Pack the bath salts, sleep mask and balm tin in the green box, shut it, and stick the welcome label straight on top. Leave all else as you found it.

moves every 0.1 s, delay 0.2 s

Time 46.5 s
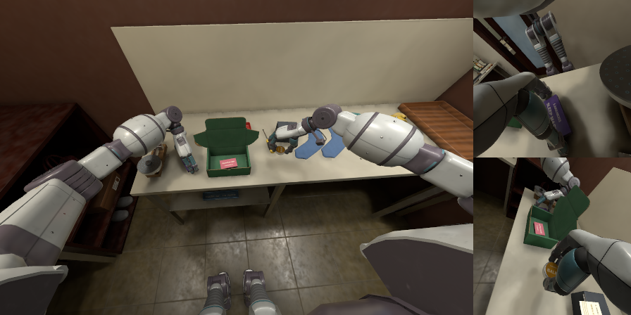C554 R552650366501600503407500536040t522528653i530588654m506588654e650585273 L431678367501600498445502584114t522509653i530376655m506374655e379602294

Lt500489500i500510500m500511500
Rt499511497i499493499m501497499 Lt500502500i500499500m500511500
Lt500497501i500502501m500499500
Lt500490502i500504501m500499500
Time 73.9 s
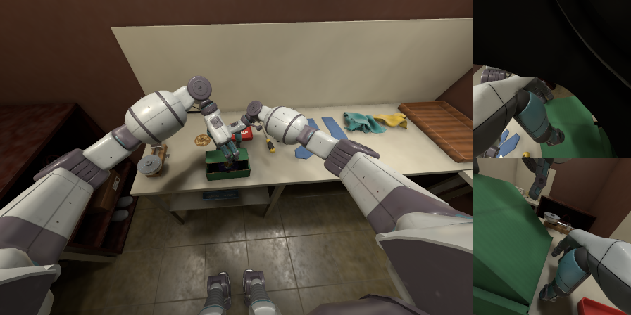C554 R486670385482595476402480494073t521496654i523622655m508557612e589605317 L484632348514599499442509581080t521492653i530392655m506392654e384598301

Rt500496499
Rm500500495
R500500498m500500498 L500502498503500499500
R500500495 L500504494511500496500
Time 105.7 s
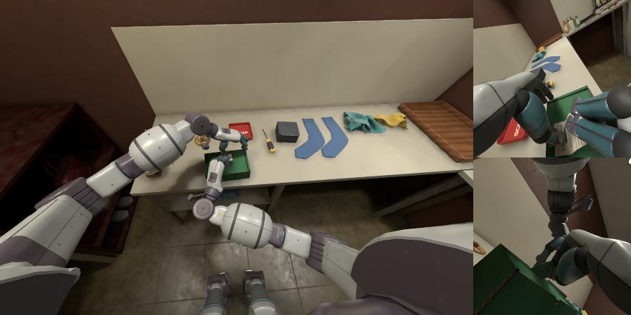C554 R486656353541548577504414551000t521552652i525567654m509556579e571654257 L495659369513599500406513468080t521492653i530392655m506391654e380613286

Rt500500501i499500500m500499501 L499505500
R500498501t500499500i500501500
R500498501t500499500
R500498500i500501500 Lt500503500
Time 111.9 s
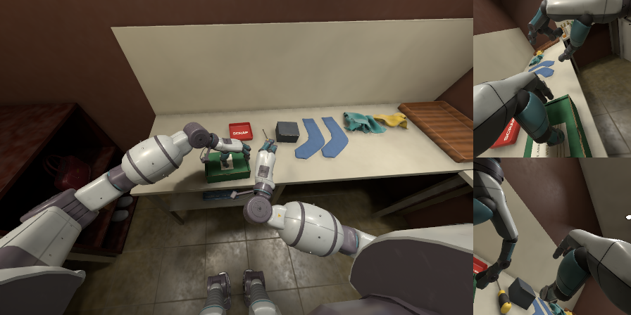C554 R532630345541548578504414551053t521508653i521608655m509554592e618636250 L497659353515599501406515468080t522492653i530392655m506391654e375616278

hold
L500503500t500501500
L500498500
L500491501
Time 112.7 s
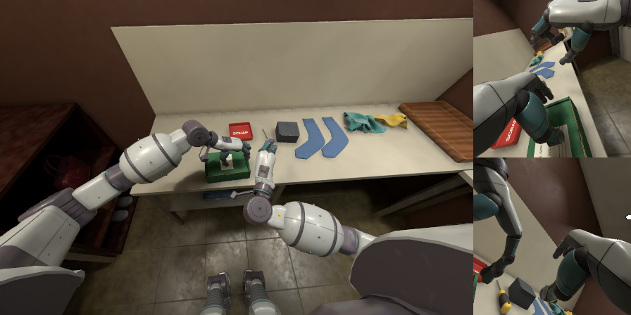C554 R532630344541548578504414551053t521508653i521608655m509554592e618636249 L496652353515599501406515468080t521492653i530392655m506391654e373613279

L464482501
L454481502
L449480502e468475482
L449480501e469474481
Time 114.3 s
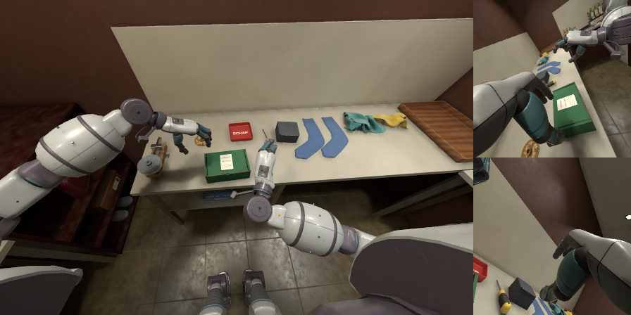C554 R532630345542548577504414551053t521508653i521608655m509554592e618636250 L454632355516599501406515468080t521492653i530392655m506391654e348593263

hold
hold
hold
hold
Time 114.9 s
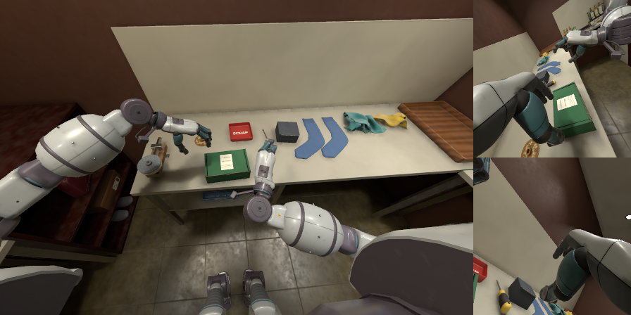C554 R532631344541548577504414551053t521508653i521608655m509554592e618636250 L454632355516599501406515468080t521492653i530392655m506391654e348593263

done
